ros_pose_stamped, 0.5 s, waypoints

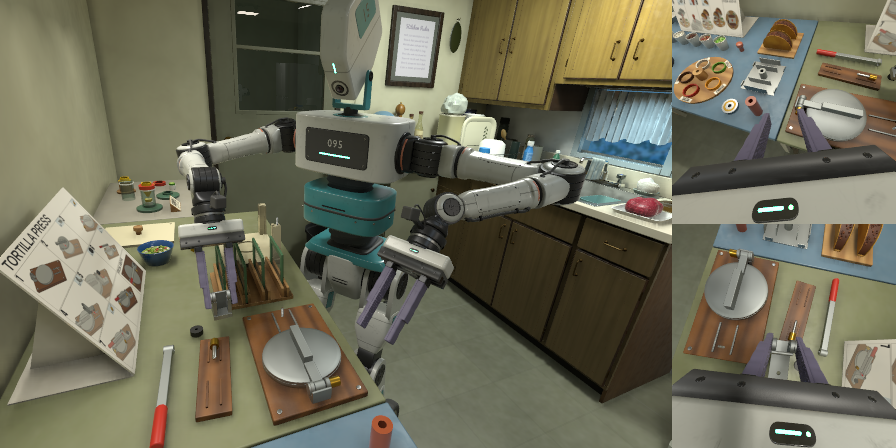R 577 -2 954, 28 42 -87, 84 -55 0, 40. L 515 328 993, 70 -14 -70, -19 -98 1, 50. Base. Camera 1016 520 1398, -80 -46 -37, -52 85 5
right_pose: {position: {x: 0.5768, y: -0.0022, z: 0.9538}, orientation: {x: -0.850, y: -0.459, z: -0.228, w: 0.123}}
right_gripper: {position: 0.0403}
left_pose: {position: {x: 0.5154, y: 0.3278, z: 0.9929}, orientation: {x: 0.918, y: -0.087, z: 0.385, w: 0.041}}
left_gripper: {position: 0.0497}
base: {forward: 0.0000, left: 0.0000, turn_left: 0.000}

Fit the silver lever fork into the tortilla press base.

right_pose: {position: {x: 0.4940, y: 0.0905, z: 0.9559}, orientation: {x: -0.857, y: -0.445, z: -0.229, w: 0.123}}
right_gripper: {position: 0.0302}
left_pose: {position: {x: 0.5151, y: 0.3277, z: 0.9931}, orientation: {x: 0.918, y: -0.087, z: 0.385, w: 0.040}}
base: {forward: 0.0000, left: -0.0001, turn_left: 0.000}
